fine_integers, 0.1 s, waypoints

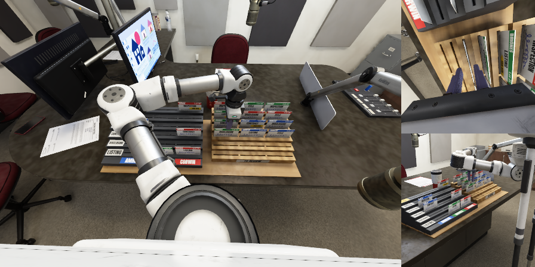R 656 -113 174, 0 0 -100, 100 0 0, 26. Base. Head 2 52. Camera 245 2 633, 61 2 -79, 3 -100 0
65612,-11277,17374,22214,22196,59,2619,0,0,0,295,9142

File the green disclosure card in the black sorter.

65623,-11390,16137,22094,22207,-21,2619,22,-33,-1,264,9138
